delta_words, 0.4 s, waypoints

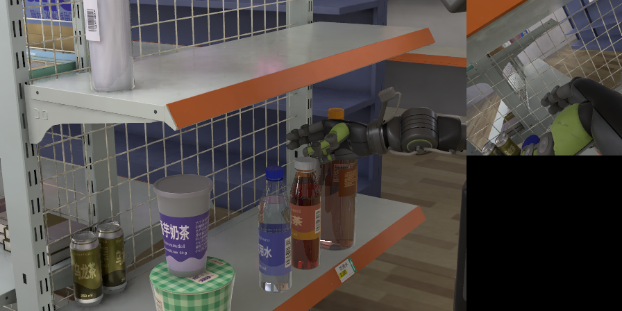R 117 394 1364, -91 27 -30, -31 0 95, 60, tips 16 11 113, 26 88 113, 7 88 114, -12 47 63, -26 44 58. Camera 1233, -1 29 96, 100 2 0

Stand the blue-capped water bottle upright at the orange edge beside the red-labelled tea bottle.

R up 1 open 1t500500500i500500500m500500500r500500500l500500500
